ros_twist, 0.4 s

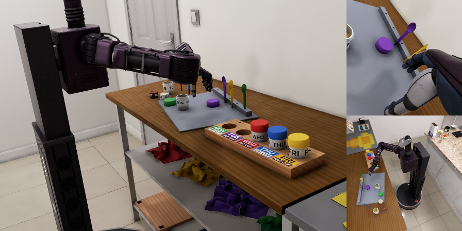R 467 -142 124, 0 -1 -100, 96 29 0, 72, tips 13 -3 104, 19 82 105, 5 82 106, -9 34 55, -18 32 50. Base. Camera -275 -1372 549, 42 84 -34, 88 -47 -9

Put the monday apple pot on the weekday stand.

twist: {linear: {x: -0.004, y: 0.239, z: -0.017}, angular: {x: 0.03, y: 0.01, z: 0.33}}
gripper: {position: 0.073}
thumb: {thumb_x: 0.000, thumb_y: 0.000, thumb_z: 0.000}
index: {index_x: 0.000, index_y: 0.000, index_z: 0.000}
middle: {middle_x: 0.000, middle_y: 0.000, middle_z: 0.000}
ring: {ring_x: 0.000, ring_y: 0.000, ring_z: 0.000}
little: {little_x: 0.000, little_y: 0.000, little_z: 0.000}
cmd_vel: {linear: {x: 0.000, y: 0.000}, angular: {z: 0.000}}
